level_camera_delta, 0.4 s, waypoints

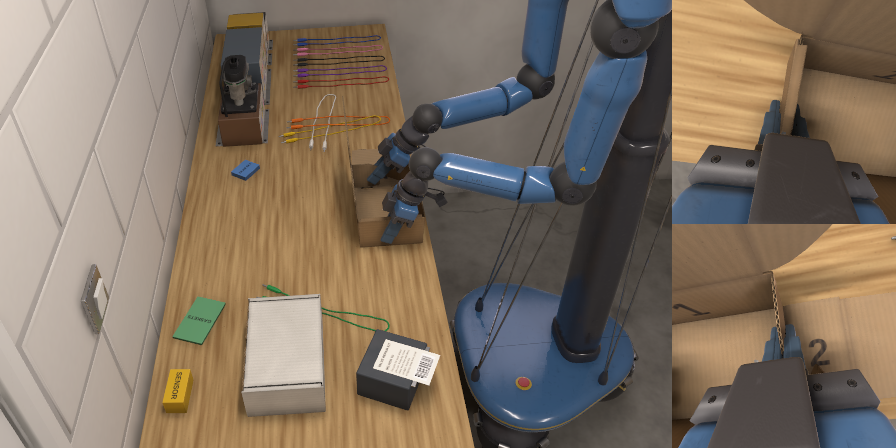R 45 1159 1480, -62 78 -3, -7 -1 100, 6. L 70 1161 1251, -39 92 -4, -4 3 100, 13. Base. Camera 2056, -3 67 74, 100 5 0

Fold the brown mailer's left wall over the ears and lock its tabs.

R501512500499502503498 L501517498496499500496 B500500500
